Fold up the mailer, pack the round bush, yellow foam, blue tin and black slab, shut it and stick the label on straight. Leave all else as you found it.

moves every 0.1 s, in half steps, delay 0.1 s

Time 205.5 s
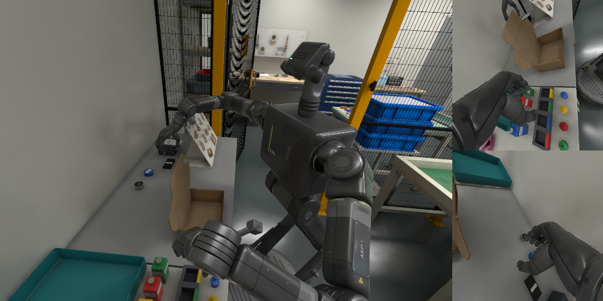C529 R437623467500600500413500450050t515514624i521579626m504579625r487580622l472582609e508580540 L487623329500600500550500413050t515486624i521421625m504421625r487420622l472418609e560615297

R403564483500536500500
R399566484500538500500l501503499
R399564484499538502500l500503499
R401566484501538502500
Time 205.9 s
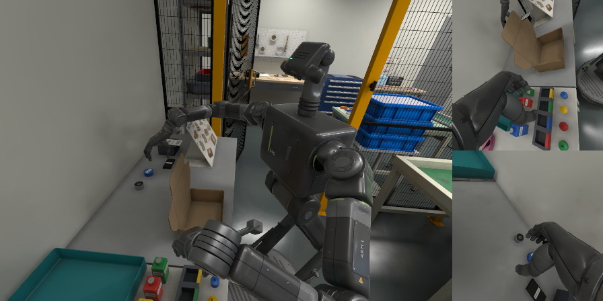C529 R421634465501600500405501469070t515505624i521590626m504590625r487590622l473589609e497591531 L487623329500600500550500413050t515486624i521421625m504421625r487420622l472418609e560615297

R403566483501538502500
R407570484501538502500
R423580486501532502500
R443584490501522502500e473534436
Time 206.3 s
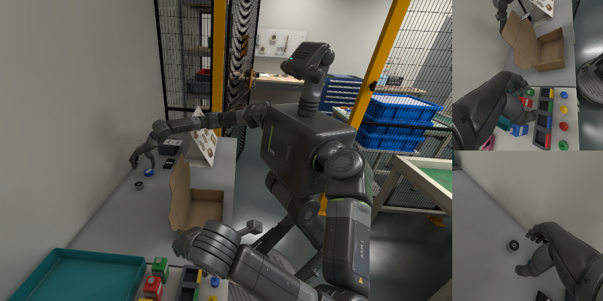C529 R400649461501600500400501496071t515504624i521590626m504590625r487590622l473592608e485605511 L487623329500600500550500413050t515486624i521421625m504421625r487420622l472418609e560615297

R470560496501512502500
R489526501
hold
hold
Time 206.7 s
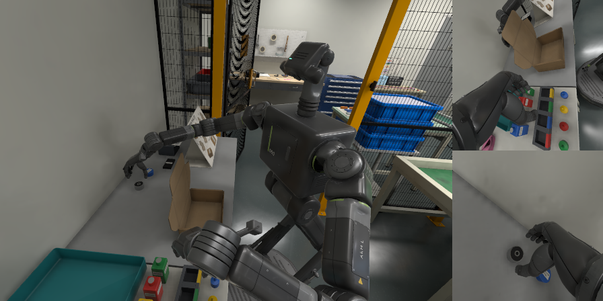C529 R394659460501600500400501503071t515504624i521590626m504590625r487590622l472592608e483607506 L487623329500600500550500413050t515486624i521421625m504421625r487420622l472418609e560615297

hold
R501524496
R504548493
R506556493
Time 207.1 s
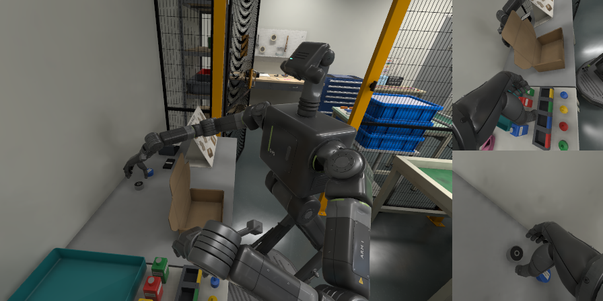C529 R394660461500600500400500503071t515504624i521590626m504590625r487590622l472592608e483608506 L487623329500600500550500413050t515486624i521421625m504421625r487420622l472418609e560615297

R503542497
R502534501
R502530501
R502520501
